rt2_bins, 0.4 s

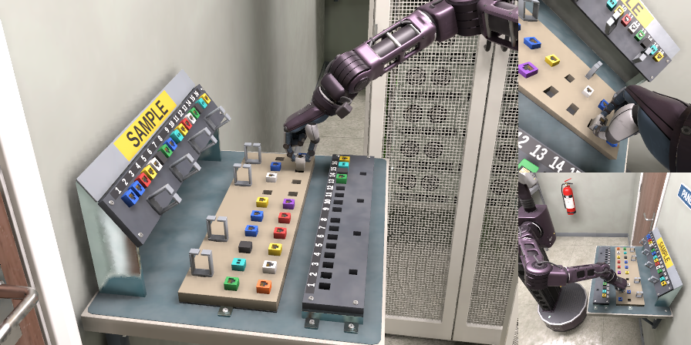R 566 -274 51, 0 0 -100, 100 4 0, 7, tips 12 25 104, 13 53 105, 6 36 57, -8 34 52, -17 33 47. Base. Camera 380 789 597, 22 -85 -47, -97 -23 -5

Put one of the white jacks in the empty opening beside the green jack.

0 97 152 145 128 128 126 255 128 128 128 128 128 128 128 128 126 128 128 126 128 128 126 128 128 128
